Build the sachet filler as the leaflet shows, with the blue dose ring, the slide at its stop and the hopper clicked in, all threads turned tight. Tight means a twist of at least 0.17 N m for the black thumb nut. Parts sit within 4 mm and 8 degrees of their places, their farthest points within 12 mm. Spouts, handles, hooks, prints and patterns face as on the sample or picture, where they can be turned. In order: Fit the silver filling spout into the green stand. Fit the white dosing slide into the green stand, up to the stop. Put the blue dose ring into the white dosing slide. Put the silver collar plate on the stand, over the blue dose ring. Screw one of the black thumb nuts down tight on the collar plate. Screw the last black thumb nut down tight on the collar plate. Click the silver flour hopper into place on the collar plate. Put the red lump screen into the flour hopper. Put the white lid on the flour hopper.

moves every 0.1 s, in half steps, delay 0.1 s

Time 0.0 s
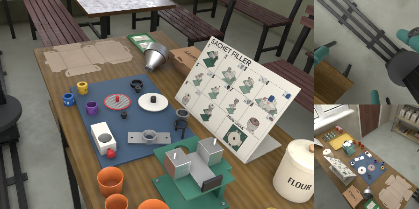C537 R299623506495599487407491464128e269522555

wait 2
B503500502
B506500505
B508500508
B510500510
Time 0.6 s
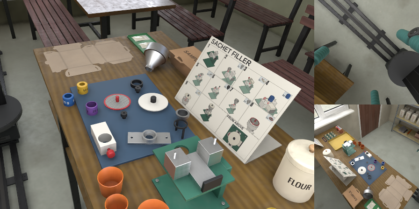C537 R301623505495599487408491462128e271522554

B513500513
B517499515
B519499517
B522499519
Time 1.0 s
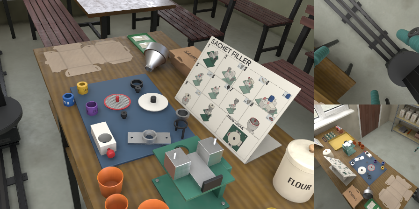C537 R310622502496599486410491458128e278522550

B525498522
B528498524
B530497526
B533496529
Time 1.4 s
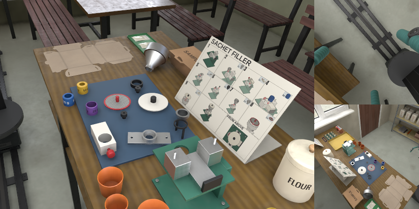C537 R325622498497599486413491452128e289522543

B536495531
B539493532
B542492534
B545491536
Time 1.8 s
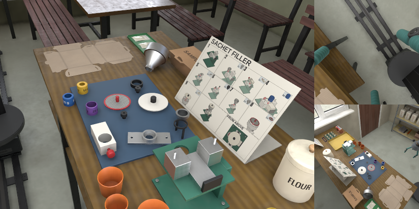C537 R345622492498599486418491443128e305522533

B547488538
B550486540
B552485541
B554481542
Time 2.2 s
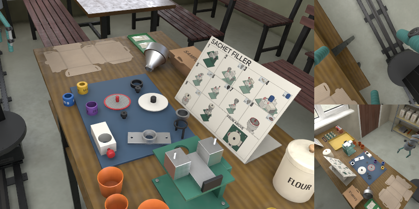C537 R369622485500599486425491434128e324522521

B556478544
B558476545
B559474546
B559471547
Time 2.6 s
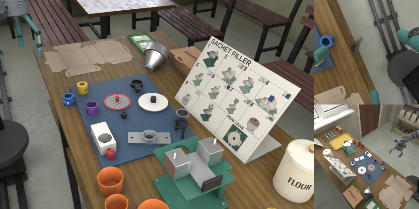C537 R394622477502599486435491424128e345522507

B560467548
B561464549
B561461550
B560458551
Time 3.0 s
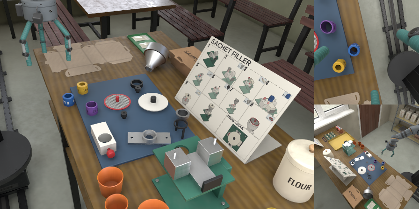C537 R417622470504599486446490417128e361522495

B559455551
B557452551
B556450551
B555448551
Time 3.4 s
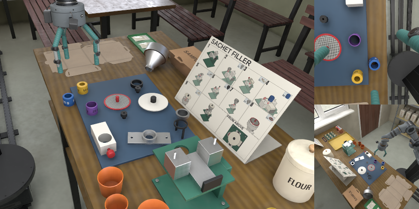C537 R444622463506599487461491408128e387522476

B552445551
B549444551
B547443551
B544442551
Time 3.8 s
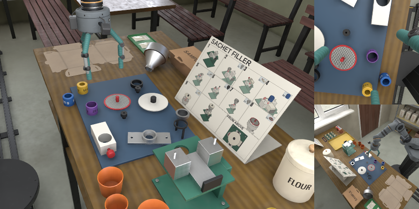C537 R464622457508599488476491403128e406522461

B540441550
B537441550
B535442549
B531442548
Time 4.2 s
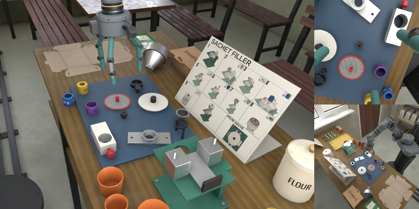C537 R479622453510599490491491401128e421522449

B527442547
B525443546
B523445544
B519447543
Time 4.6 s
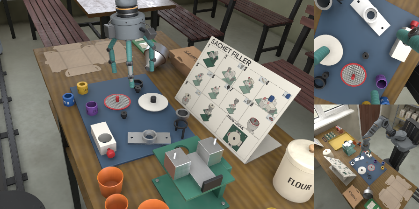C537 R489622450511599491505491401128e433522438

B516449542
B514452540
B511454538
B509457537
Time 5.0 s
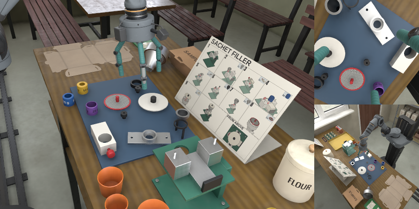C537 R495623449512599493518491402128e441522429

B508459536
B506462534
B505464532
B504467529
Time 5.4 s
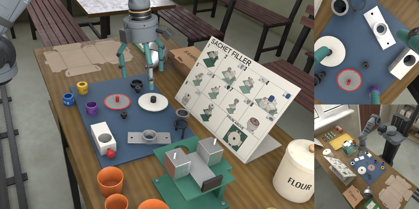C537 R498622449513599494528491404128e446522424

B502470527
B501473525
B501476523
B501479521
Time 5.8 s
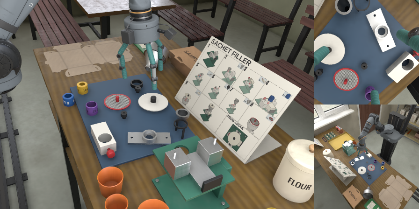C537 R498622449513599495535491407128e448522420

B500481519
B499484516
B500487514
B500489511
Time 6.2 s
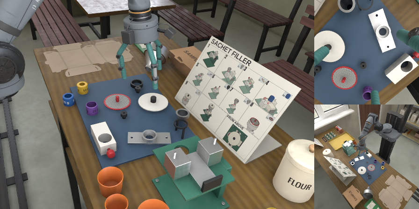C537 R497622449513599496540491409128e449522418

B499491509
B500494506
B500496504
hold
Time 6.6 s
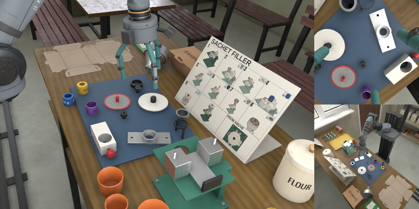C537 R497622450513599496542491410128e450522417

hold
hold
R500496500
R500482500e500482500
R500464500e500464500
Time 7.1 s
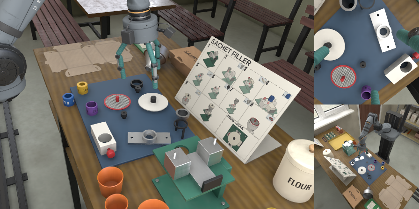C537 R497622450513599496542491410128e449520417

R500454500e500456500
R500454500e500458500
R500460500e500460500
R500474500e502466502
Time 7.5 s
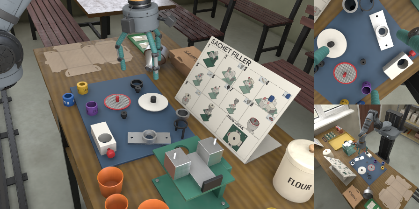C537 R497612450514599496542491410128e449511417

hold
hold
hold
hold
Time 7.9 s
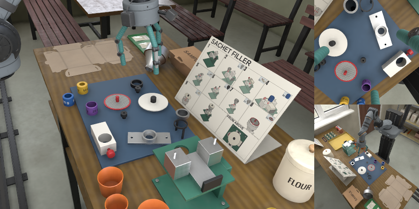C537 R497610450513599496542491410128e450509417

R500498500
R502494500500502500460
R506482501502508496460
R514476500503520492460
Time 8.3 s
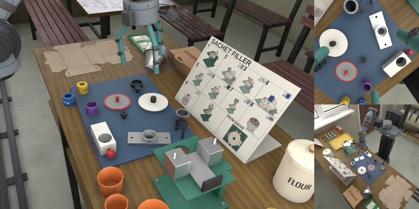C537 R498608450515599496539491409124e449508417

R526490501506540485460
R540512502510556479460
R549532503515566476462
R553544504520572478500
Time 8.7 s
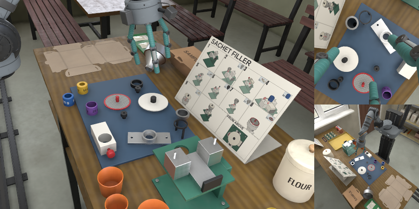C537 R506610450527596496500495400090e449509418

R551552504524572483500
R551558504527572491500
R551562503528574499500
R551564503529574505500
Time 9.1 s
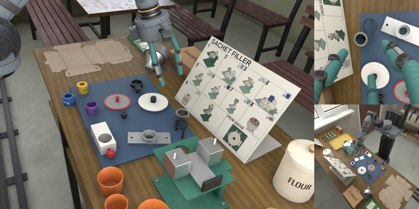C537 R517622451531595497447514416070e458517422

R549566505527572511500
R547566505526568517500
R543568503522564522500
R535566504519556522500
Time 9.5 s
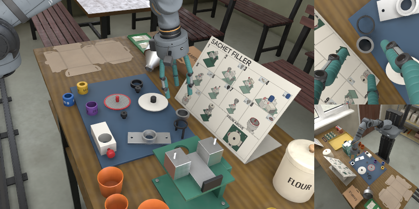C537 R526635452520598501414518452070e468529423

R525556503512538517500
R514542502507522509500
R506524501
R502512500502502500500
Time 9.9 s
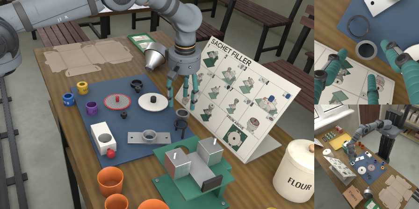C537 R531646452510599504403510477070e477548423

hold
hold
hold
hold
R500516504500500498500
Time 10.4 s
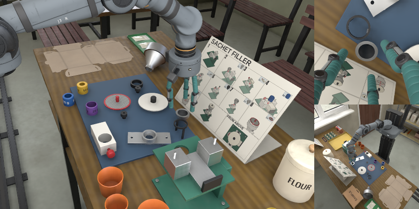C537 R531647452510599505403511477070e477548423

R502532504
R504540504
R506536501
R504528502
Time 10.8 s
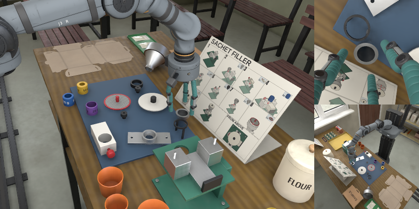C537 R531653453510599505403511477070e478554424

R502518502
hold
R500502500
hold
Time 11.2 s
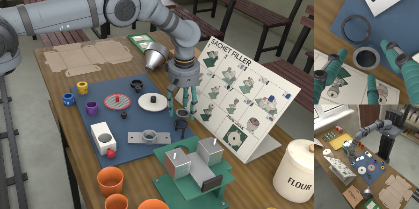C537 R532657453511599505403511477070e478556424

hold
R500502500500500500460
R500504500500500500460
R500502500500500502460
R500500500500500500460
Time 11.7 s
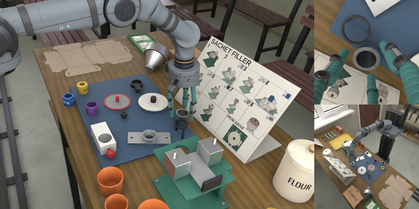C537 R532657453510599505403511477058e478557424

R500500500500500500460
R500500500500500500490
R502500500500500500490
R500498500500500500490
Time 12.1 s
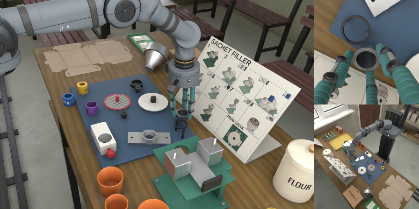C537 R532657453510599505403511477048e478557424

R501482506
R501460512500502500500
R499436508500508500500
R498418496500516500500
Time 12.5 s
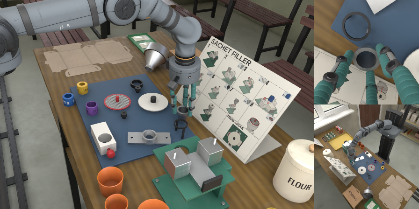C537 R532651454510599505403511479048e477552425

R494414466500528502500
R491422439500542504500
R489434419500550504500
R488442409498552504500
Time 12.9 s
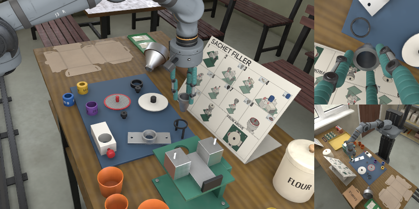C537 R531634446511599503401510503048e474535418

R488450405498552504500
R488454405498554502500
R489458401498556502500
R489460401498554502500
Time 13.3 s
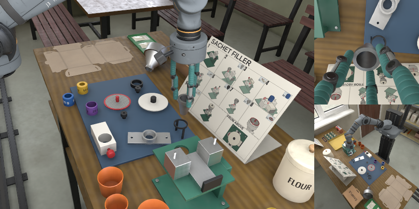C537 R528623425510600499410509542048e471522406

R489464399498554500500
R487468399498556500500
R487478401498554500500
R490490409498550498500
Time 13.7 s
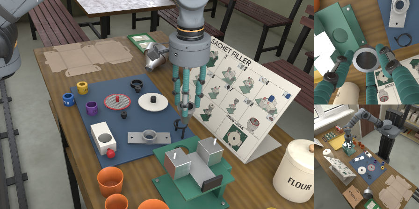C537 R525615403508600495435509575039e468515395

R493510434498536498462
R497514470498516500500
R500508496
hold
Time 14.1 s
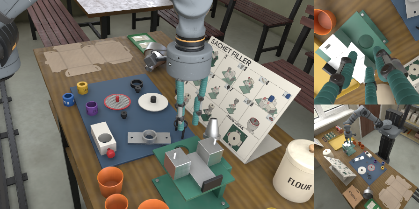C537 R524616391508599493453510587028e468514391

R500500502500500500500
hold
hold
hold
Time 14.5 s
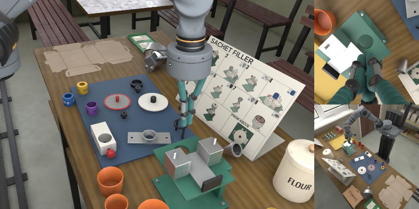C537 R524616392508599492453510587002e468514391

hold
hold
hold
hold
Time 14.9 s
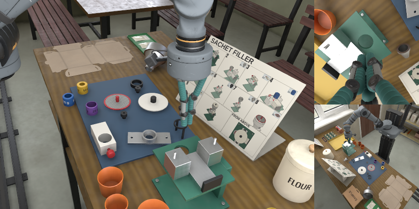C537 R524616392508599492453510587002e468514391

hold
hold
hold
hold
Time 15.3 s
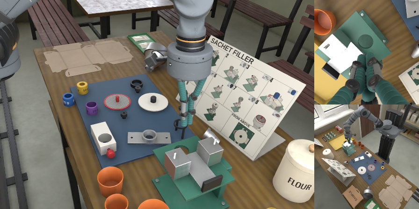C537 R524616392508599492453510587002e468514391

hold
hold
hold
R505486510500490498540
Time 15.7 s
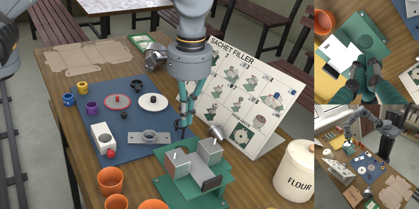C537 R524616392508599492453510587002e468514391

R511474523500478498540
R523490546501456494540
R535516565501434492540
R543538578497422488540
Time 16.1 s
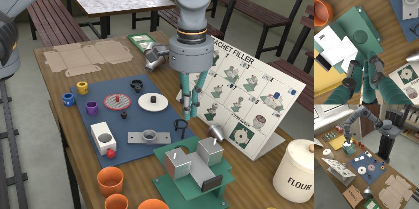C537 R527613397511599494438511577014e467514393

R545552582496418486540
R543560584494418485538
R543562580492420483500
R541564582492420481500
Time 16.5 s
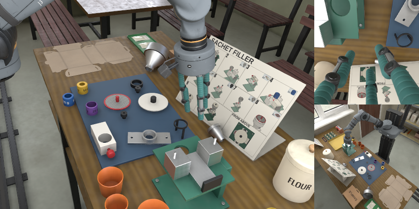C537 R536624414521598501406520528049e472521400

R543566580490422479500
R543566578487424477500
R541568576485426477500
R538568572483432478500
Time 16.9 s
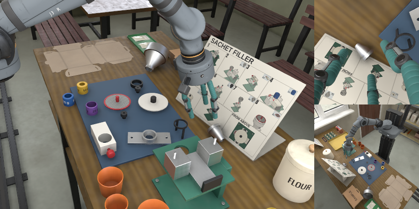C537 R547640434534594509414535462069e478538410

R535568565483440478500
R526560550488454483500
R515548531493470489500
R509530513497486492500
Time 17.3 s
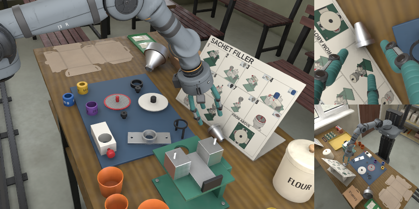C537 R553654446541590514441538429069e481553416

R504516504
R502506500
hold
hold
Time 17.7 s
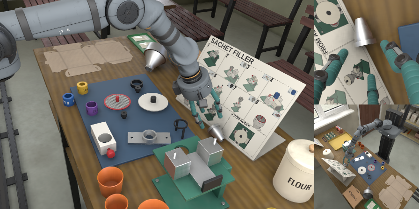C537 R554657447543589515445538426069e481555416

R500500500
R500502502
R504512504
R511524507498500498500
R515534508
